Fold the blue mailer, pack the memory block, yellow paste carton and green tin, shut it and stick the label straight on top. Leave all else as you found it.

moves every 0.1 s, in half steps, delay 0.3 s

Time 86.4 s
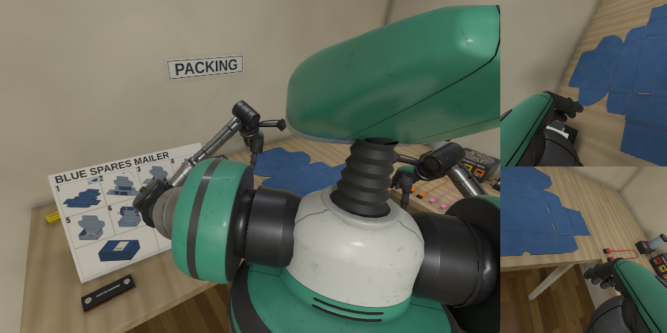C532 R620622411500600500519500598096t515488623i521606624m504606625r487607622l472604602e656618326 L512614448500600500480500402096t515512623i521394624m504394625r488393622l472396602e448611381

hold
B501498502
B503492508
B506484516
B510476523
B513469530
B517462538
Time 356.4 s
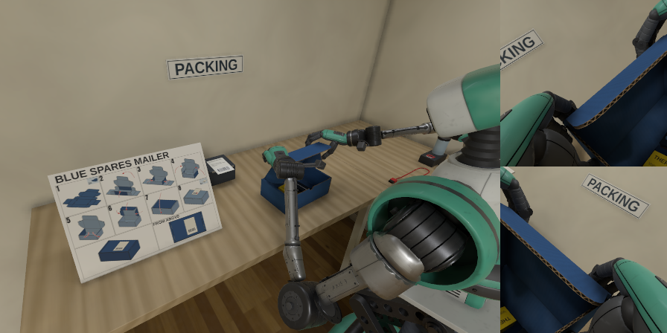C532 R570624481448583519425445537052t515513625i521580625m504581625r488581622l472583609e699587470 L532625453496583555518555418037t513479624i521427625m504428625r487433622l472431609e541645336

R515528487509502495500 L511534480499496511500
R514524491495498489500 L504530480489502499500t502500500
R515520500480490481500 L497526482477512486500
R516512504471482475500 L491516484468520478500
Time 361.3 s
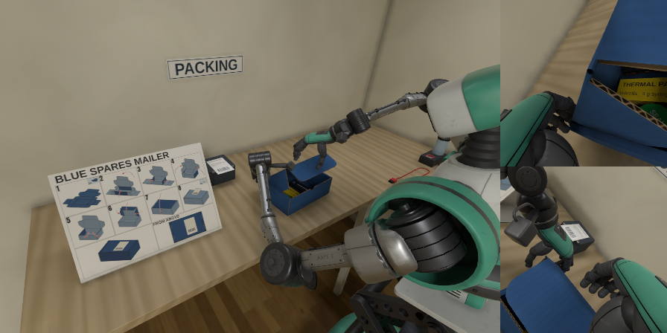C532 R558620454486599508413484547069t515504624i521588626m504588625r488589622l473589609e664563473 L520652457500600505490505401063t515492624i521414625m504415625r487414622l473412609e529632352

R480524523496500493500 Li501501500
R486514517496500493500t498505500e482496497
Rt498506500
Rt498507500
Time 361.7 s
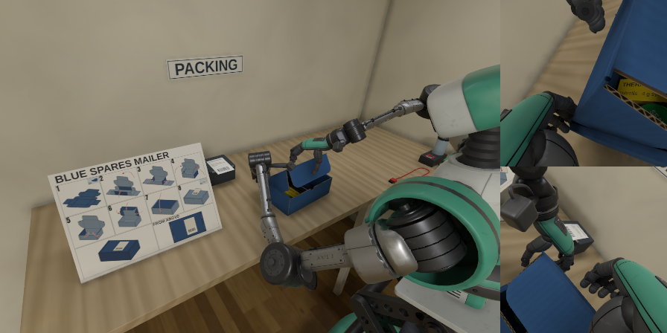C532 R555626458483598510414480547072t516502624i521588626m504588625r488589622l473590609e663567474 L520652457500600505490505401063t515492624i521414625m504415625r487414622l473412609e529632352

Rt499507500
R500504500t499507500
R505516496t499507500 Li500502500
R510528493501500502500t499507500
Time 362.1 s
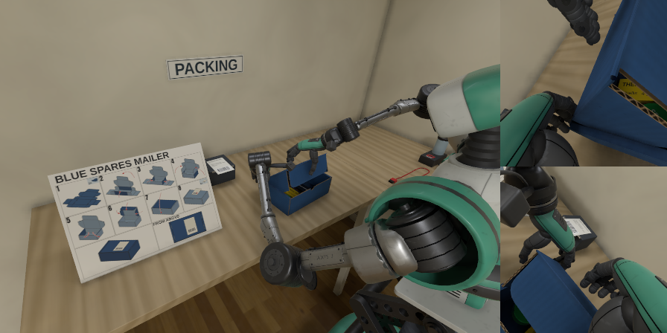C532 R554628460486599508414484548071t515502624i521588626m504588625r488589622l473590609e661567474 L520652457500600505490505401063t515492624i521414625m504415625r487414622l473412609e529632352

R514536490505500509500
R515536487507498510500
R513534488499496496500 Li501502500
R510534491487494479500e484490496
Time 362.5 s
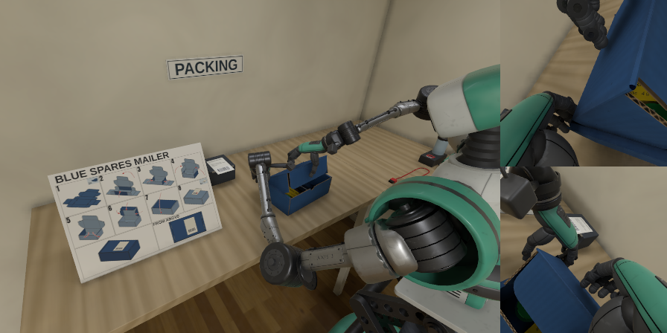C532 R555631459486599508414484548068t515505624i521588626m504588625r488589622l473590609e661569475 L520652457500600505490505401063t515492624i521414625m504415625r487414622l473412609e529632352

R505538494485496473500m500499501
R501538496489498476500i500497500
R501528497491500486500 Li501503500
Rt498506501
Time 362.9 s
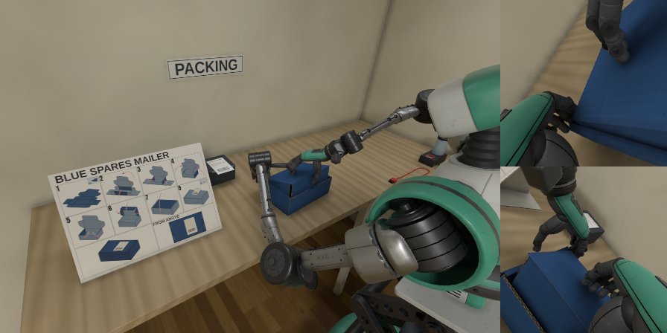C532 R557638456487599506412486546070t516505624i521591625m504590624r488589622l473590609e661571475 L520652457500600505490505401063t515492624i521414625m504415625r487414622l473412609e529632352

Rt500499500
R503508497499498496500t501496500i500501500
hold
Rt501497500
